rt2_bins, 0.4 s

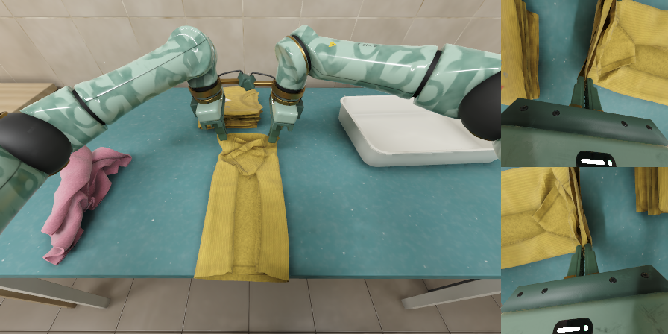R 633 -60 75, 7 14 -99, 100 0 7, 4. L 641 74 77, 9 -14 -99, -100 -1 -9, 4. Base. Head 0 49. Camera 226 0 417, 66 0 -75, 0 -100 0

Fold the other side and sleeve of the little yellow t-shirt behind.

0 104 128 151 128 120 128 255 103 128 151 128 122 129 255 128 128 128 128 128
